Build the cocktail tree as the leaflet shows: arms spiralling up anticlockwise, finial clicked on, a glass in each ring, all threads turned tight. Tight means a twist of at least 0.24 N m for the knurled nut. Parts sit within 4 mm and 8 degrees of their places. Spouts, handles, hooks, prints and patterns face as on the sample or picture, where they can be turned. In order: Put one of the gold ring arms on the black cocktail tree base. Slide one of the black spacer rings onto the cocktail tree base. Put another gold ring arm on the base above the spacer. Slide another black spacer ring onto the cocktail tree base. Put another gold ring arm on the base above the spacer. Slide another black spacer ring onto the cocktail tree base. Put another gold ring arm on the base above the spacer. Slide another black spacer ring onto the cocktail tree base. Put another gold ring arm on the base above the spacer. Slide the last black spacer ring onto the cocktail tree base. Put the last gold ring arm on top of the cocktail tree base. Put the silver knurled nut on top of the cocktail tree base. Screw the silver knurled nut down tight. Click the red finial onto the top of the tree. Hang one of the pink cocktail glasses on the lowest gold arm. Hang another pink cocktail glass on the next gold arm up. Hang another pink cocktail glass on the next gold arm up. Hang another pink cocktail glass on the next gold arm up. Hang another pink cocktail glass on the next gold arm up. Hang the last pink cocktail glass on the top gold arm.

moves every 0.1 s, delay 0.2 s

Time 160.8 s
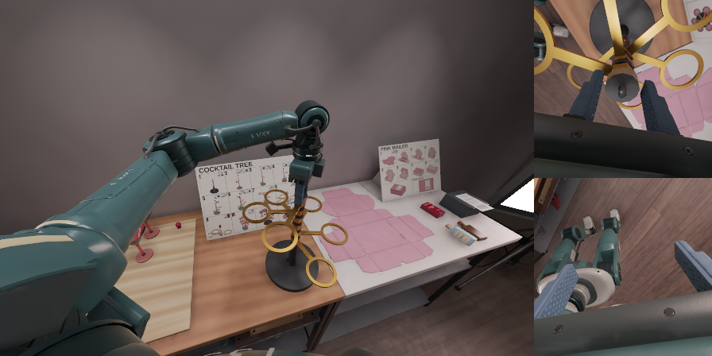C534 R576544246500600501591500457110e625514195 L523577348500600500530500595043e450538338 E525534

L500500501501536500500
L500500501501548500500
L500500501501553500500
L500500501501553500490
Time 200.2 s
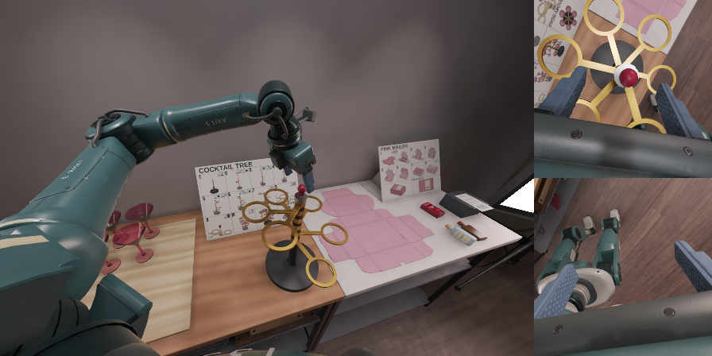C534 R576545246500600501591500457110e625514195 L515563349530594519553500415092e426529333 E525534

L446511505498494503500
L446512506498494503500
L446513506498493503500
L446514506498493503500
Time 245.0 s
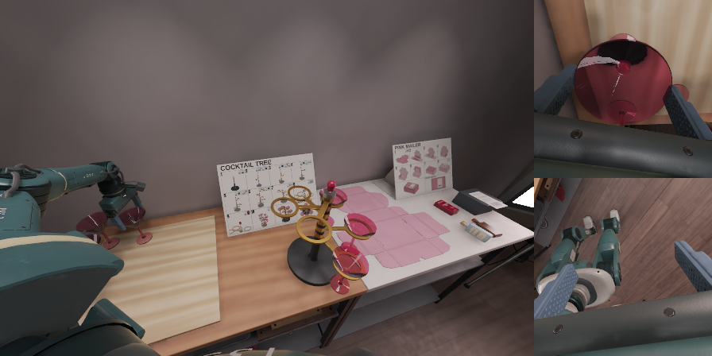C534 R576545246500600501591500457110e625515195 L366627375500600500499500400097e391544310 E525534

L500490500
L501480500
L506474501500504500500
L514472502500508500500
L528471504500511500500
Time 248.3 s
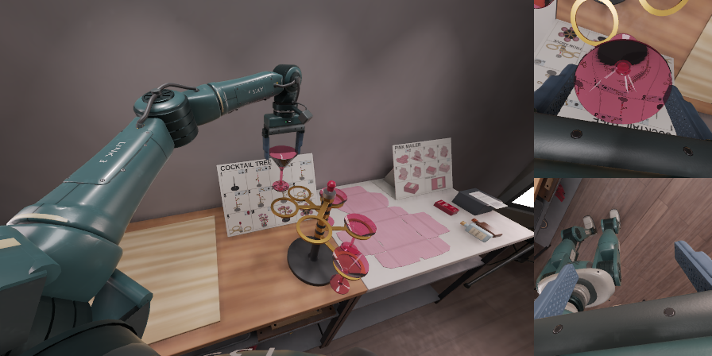C534 R576545246500600501591500457110e625514195 L517562382500600500405500469097e460519334 E525534

L523505496501503500500
L511504498
L503501499500501500500
hold
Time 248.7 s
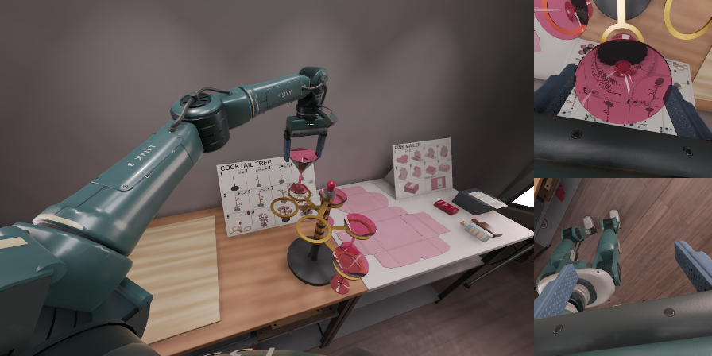C534 R576545246500600501591500457110e625515195 L529564380500600500403500474097e471520332 E525534

hold
L500505500
L500510501
L499514501499500500500
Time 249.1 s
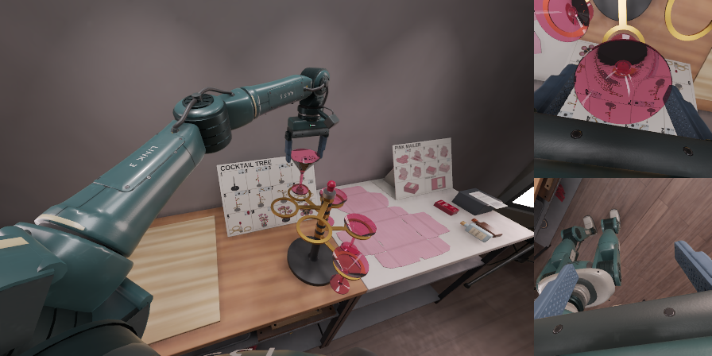C534 R576545246500600501591500457110e625515195 L529564380500600500403500475097e472521332 E525534

L499517500
L500525499
L500533499
L500539500
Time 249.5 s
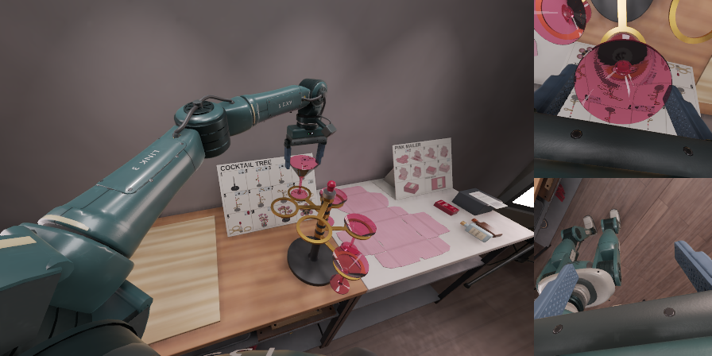C534 R576545246500600501591500457110e626515195 L529573380500600499403500475097e470525334 E525534

L500541500
L500537499
L500528500
L500519500
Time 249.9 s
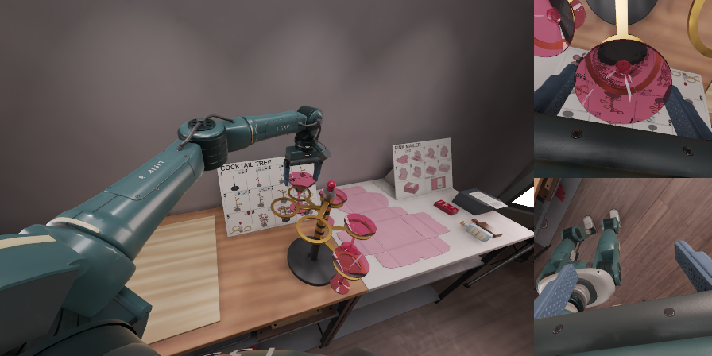C534 R576545246500600501591500457110e625515195 L529590380500600499403500475097e469533335 E525534

L500513500
hold
L500501500
hold
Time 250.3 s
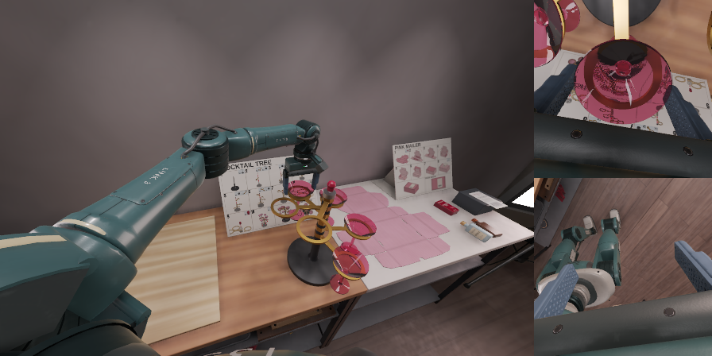C534 R576545246500600501591500457110e626515195 L529596380500600499403500475097e469536335 E525534

hold
L500501500500500500513
L500500500
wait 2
L500491500
L499482500500499500500
L492478499500497500500e491485502
L483479499500495500500
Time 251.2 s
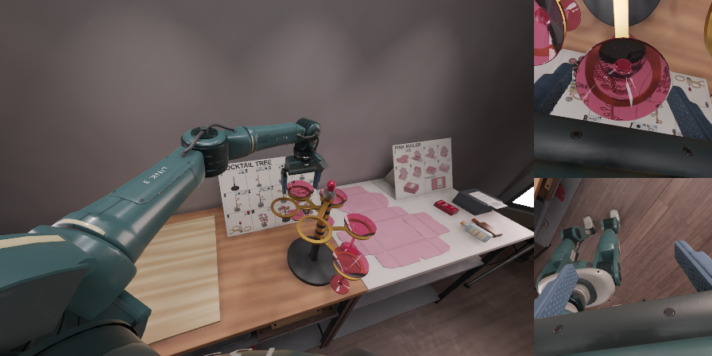C534 R576545246500600501591500457110e625515195 L528593380500600499403500474110e468534335 E525534

L466485500500494500500
L452492500500492500500
L445496500500491500500
L445498499499491500500
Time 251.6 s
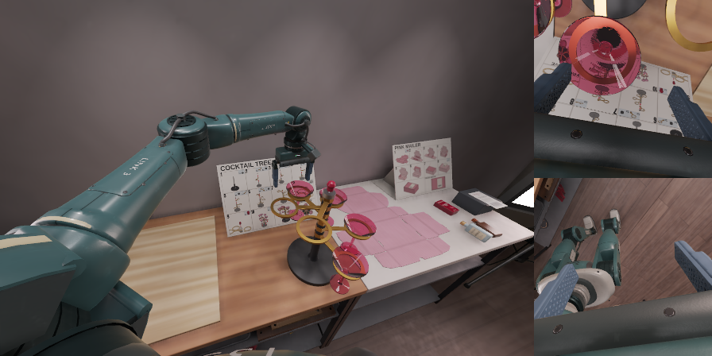C534 R576545246500600501591500457110e625515195 L515586380500600500406500465110e453529337 E525534

L445500498499491500500
L445500499500490500500
L444500499500489500500
L445501498499490500500e458498485
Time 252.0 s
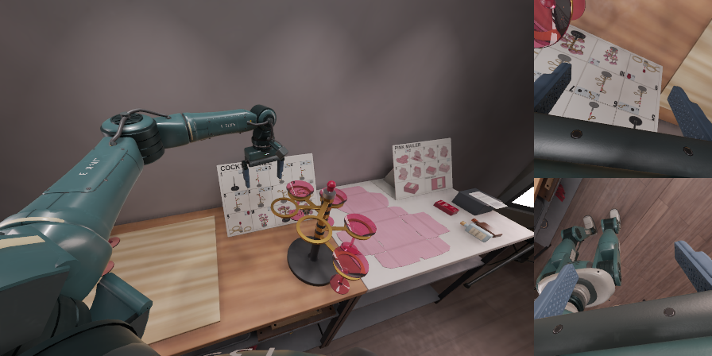C534 R576545246500600501591500457110e625515195 L490586379501600500412500452110e430529334 E525534

L445503497499490501500e460501483
L446503496500489501500e462503481
L445505495500488500500
L445505494500488500500
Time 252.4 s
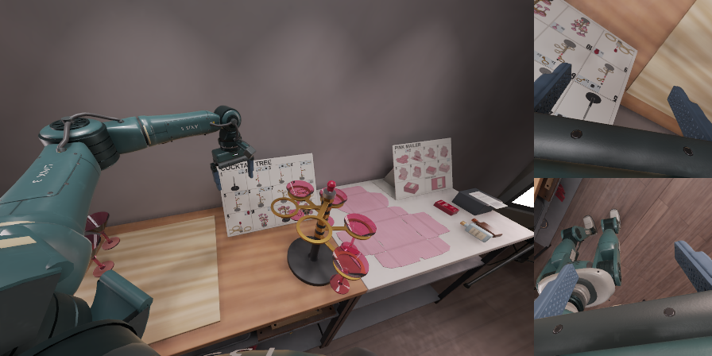C534 R576545246500600501591500457110e625515195 L466587378500600499421500438110e411529327 E525534

L446506494499488500500
L446508492499488500500
L447509491500488501500
L446509490500488501500
